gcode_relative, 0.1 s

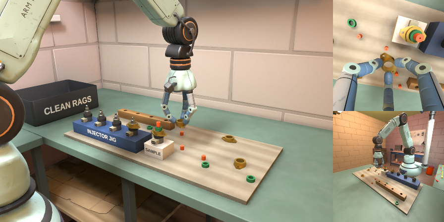R 452 22 112, 0 0 -100, 0 100 0, 25, tips 0 -21 146, 18 10 147, -17 10 146. Base. Camera -40 -561 398, 57 76 -33, 79 -61 -2

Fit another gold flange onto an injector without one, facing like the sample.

G91 G1 X-9.1 Y13.7 Z4.6 A0.0 B-0.1 C3.3 S10.3
